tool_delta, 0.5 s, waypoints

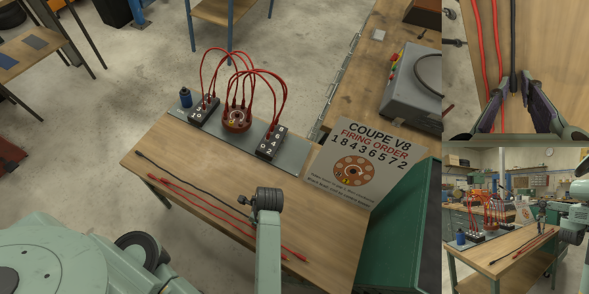R 123 825 172, 0 100 0, 51 0 86, 23. Base. Camera 851, -1 86 51, 100 1 0

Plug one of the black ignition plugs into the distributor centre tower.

R506501504499477500500 B500500500
